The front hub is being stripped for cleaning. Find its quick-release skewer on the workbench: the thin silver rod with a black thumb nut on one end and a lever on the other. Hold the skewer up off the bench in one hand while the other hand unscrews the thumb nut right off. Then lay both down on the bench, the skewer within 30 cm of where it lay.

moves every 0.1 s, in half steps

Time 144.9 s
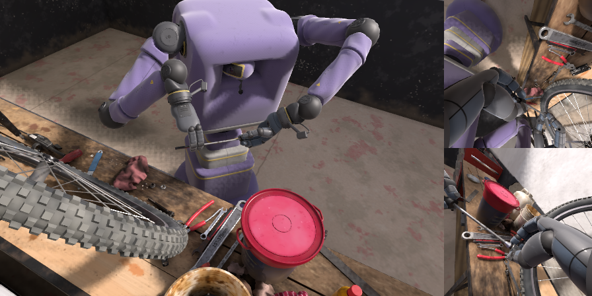C545 R491632387511598483531480407010t517527606i526553606m507553606e422643427 L527634398405499468515411456007t517472605i526450606m507450606e612576456

L500500506608500536500e506608472
L502500507605500534500
L502500507606500537500
L500496506604500536500
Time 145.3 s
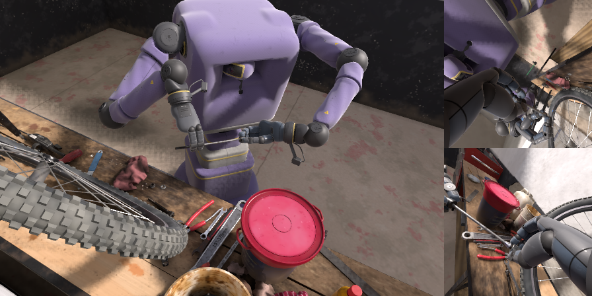C545 R491632387511598483531481407010t517527606i526553606m507553606e422643427 L527635398405500468531475408007t517472605i526450606m507450606e610596451

L500496506604500536500
L500496504605500539500t500492498i500505498m500502499
L500496504603500538500t500491497i500506498m500503499
L500498504604500536500e495564509
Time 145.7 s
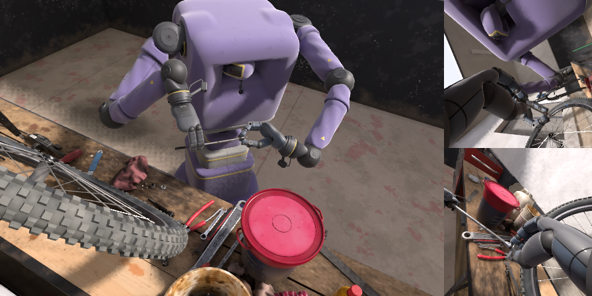C545 R491632387511598483531480407010t517527606i526553606m507553606e422643427 L527634398405499468526555421007t517472605i526450606m507450606e607614450

L500496504604500536500t500493498i500504499m500502500
L500498504604500536500
L501498503606500537500e530542522
L501496503602500535500i500505498
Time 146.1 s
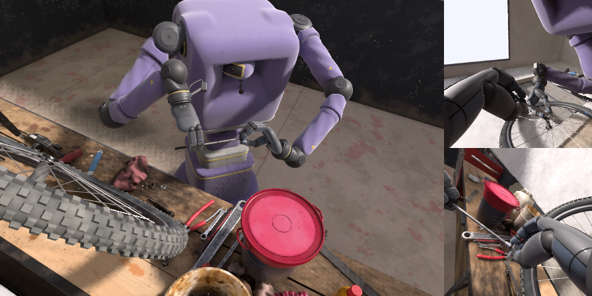C545 R491632387511598483531481407010t517527606i526553606m507553606e422643427 L527634398405499468504599486007t517472605i526450607m507450607e611624454

L501496503598500534500t500492498m500503499e534520522
L501496503597500533500t501490497i500506497
L499498502600498535500e535518526
L501500503598498534500i500507497
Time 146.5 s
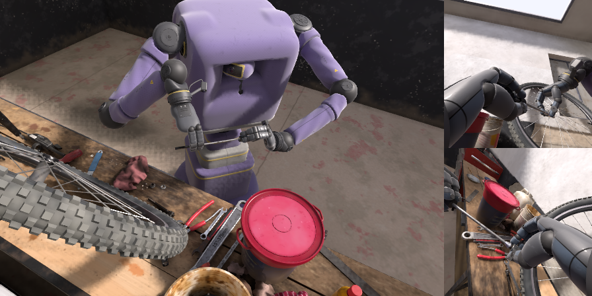C545 R491632387511598483531480407010t517527606i526553606m507553606e422643427 L527634398405499468480581556007t517472605i526450606m507450606e619629460

L502498501589500530500e526508521
Rt504533484 L502498501583500530500
L502496501577500528500e517484507
L501498503576500525500e515464495
